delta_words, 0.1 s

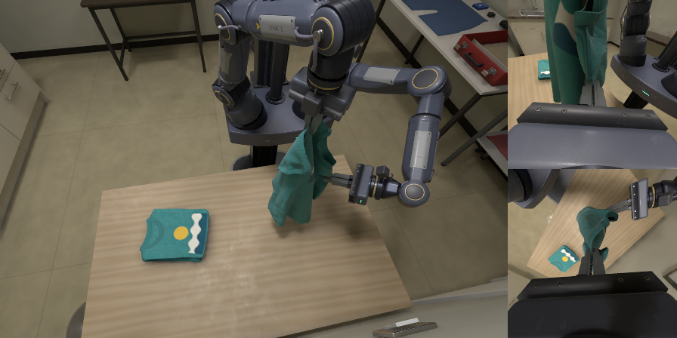R 132 419 370, 1 100 1, 81 0 -59, 2. L 233 657 378, -87 29 39, 41 -1 91, 2. Base. Camera 969, 1 85 53, 100 -1 0

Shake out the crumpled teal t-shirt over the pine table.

R left 10 down 2 near 3 tipaway 1 cw 6 tipright 1 close 2 L right 19 up 17 tipnear 1 ccw 4 tipright 5 close 2
